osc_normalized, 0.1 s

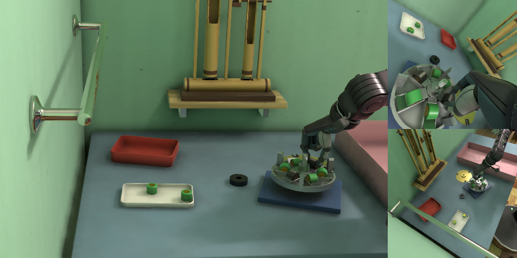R 405 -289 870, -1 -4 -100, 100 -8 0, 5, tips 13 28 104, 13 53 105, 6 37 58, -8 34 52, -18 34 47. Base. Camera -118 772 1373, 59 -72 -36, -76 -64 4

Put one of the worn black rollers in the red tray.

[0.001, 0.001, 0.047, 0.000, 0.000, 0.000, 1.00, 0.000, 0.000, 0.000, 0.000, 0.000, 0.000, 0.000, 0.000, 0.000, 0.000, 0.000, 0.000, 0.000, 0.000, 0.000, 0.000, 0.000, 0.000]
